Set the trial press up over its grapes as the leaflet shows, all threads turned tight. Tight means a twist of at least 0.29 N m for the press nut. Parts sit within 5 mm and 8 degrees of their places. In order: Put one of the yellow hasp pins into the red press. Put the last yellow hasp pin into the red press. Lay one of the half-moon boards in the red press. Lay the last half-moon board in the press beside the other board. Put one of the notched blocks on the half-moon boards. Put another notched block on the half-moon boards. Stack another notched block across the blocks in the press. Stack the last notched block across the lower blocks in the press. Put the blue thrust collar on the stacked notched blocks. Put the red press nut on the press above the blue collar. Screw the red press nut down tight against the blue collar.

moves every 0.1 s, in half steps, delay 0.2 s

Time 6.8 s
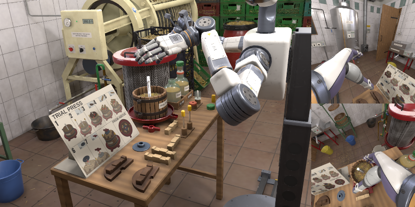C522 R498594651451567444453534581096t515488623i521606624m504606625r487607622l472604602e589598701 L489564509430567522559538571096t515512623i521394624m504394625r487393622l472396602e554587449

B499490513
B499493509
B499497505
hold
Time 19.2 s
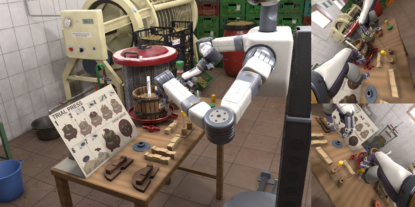C522 R531635610486599501401486505011t515534625i524559625m506561625r490542557l478542551e570595691 L506636573494597523496523403036t515479625i524428626m506428626r491460566l479461560e544613469

R461446599500486500500 L567516563490506493500
R464446598501486498500 L551520548493504494500
R464442596501484498500 L533528530497502497500
R463442593500484500500 L515528515
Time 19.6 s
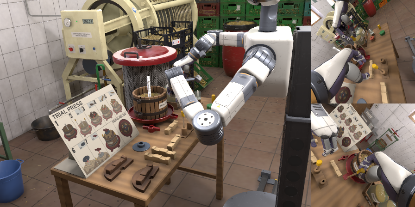C522 R523624629487599500401487496011t515534625i524559625m506561626r490542556l478542551e585587706 L521639587500599515492515401036t515479625i524428626m506428626r490460566l479461560e537620480

R459444592500482500500 L507518506
R451452592500484500500 L500508500
R441460591500484500500
R433474589500486500500
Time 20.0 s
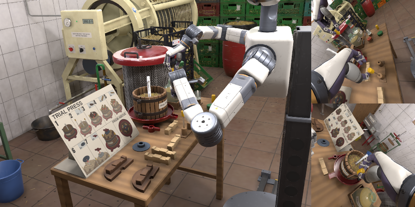C522 R515612648488599498402488484011t515534625i524559625m506561626r490542556l478542551e599581714 L524644590501599514492514401036t515479625i524428626m506428626r490460566l479461560e536624484

R428486584500486500500
R437506567500490500500 L500502500
R453522547
R473526528502498501500
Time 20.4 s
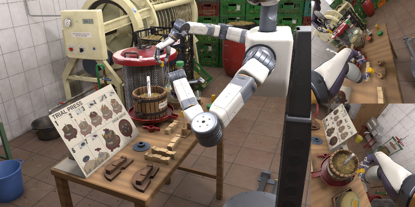C522 R501608666488599496404488475011t515534625i524559625m506561626r490542556l478542551e601581715 L524644590501599514492514401036t515479625i524428626m506428626r490460566l479461560e536624483

R489516509
R498508501
hold
hold
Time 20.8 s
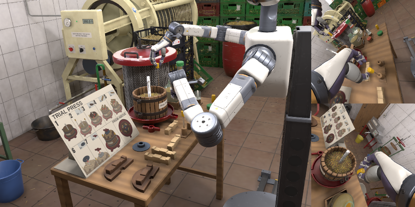C522 R496612671488599497404488473011t515534625i524559625m506561626r490542556l478542551e598583713 L524644590501599514492514401036t515479625i524428626m506428626r490460566l479461560e537624483

hold
R502506499506500502500t502512496m500494497r500501500
R502510499512500503500
R501514498512500503500
